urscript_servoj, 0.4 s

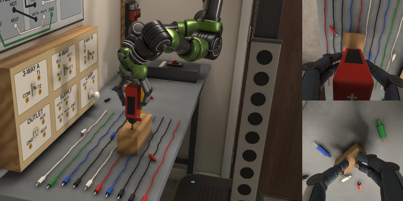R joints -27 9 81 29 -58 151, 477 62 899, -16 13 -98, -62 -78 0, 17, tips 0 -16 145, 12 18 146, -12 18 146. L joints 70 6 105 37 -94 118, 294 607 1018, 0 0 -100, 100 -1 0, 41, tips 0 29 146, 12 -28 147, -12 -28 147. Torso joints 782. Base. Camera -35 1703 1492, 22 -90 -38, -97 -25 4
servoj([-0.4706, 0.1502, 1.4109, 0.5070, -1.0182, 2.6382]) # right
rq_move(221) # right
set_thumb([0.000, -0.016, 0.145]) # right
set_index([0.012, 0.018, 0.146]) # right
set_middle([-0.012, 0.018, 0.146]) # right
servoj([1.2180, 0.1064, 1.8294, 0.6507, -1.6433, 2.0606]) # left
rq_move(173) # left
set_thumb([0.000, 0.029, 0.146]) # left
set_index([0.012, -0.028, 0.147]) # left
set_middle([-0.012, -0.028, 0.147]) # left
set_torso([0.782])
set_base([0.000, 0.000, 0.0000])

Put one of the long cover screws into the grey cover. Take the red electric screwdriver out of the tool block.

servoj([-0.4706, 0.1491, 1.4079, 0.5087, -1.0143, 2.6353]) # right
rq_move(255) # right
set_thumb([0.000, -0.004, 0.139]) # right
set_index([0.012, 0.006, 0.142]) # right
set_middle([-0.012, 0.006, 0.142]) # right
servoj([1.2180, 0.1054, 1.8308, 0.6502, -1.6425, 2.0601]) # left
rq_move(210) # left
set_thumb([0.000, 0.007, 0.138]) # left
set_index([0.012, -0.011, 0.142]) # left
set_middle([-0.012, -0.012, 0.142]) # left
set_base([0.000, 0.000, 0.0001])
